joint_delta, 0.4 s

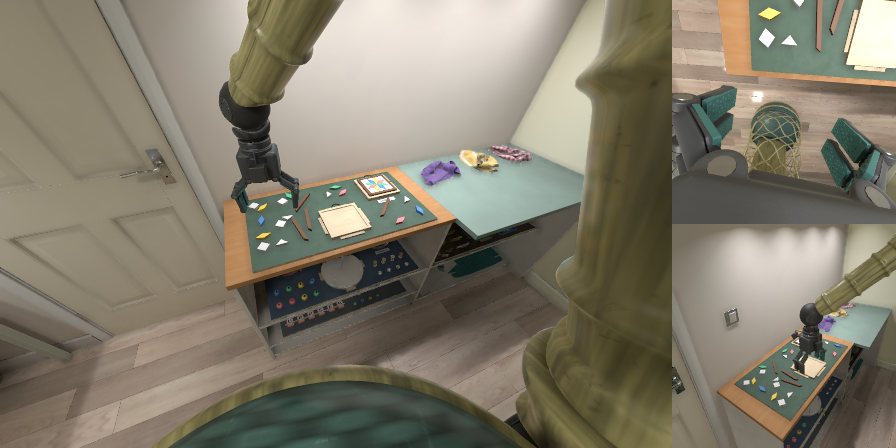R joints 157 -3 35 109 -13 -51 42, 600 87 293, 0 0 -100, 0 -100 0, 112. Torso joints 588. Base. Camera 132 -12 642, 73 -10 -68, -14 -99 0

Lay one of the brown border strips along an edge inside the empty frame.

R494499498495499498498500 B514500500
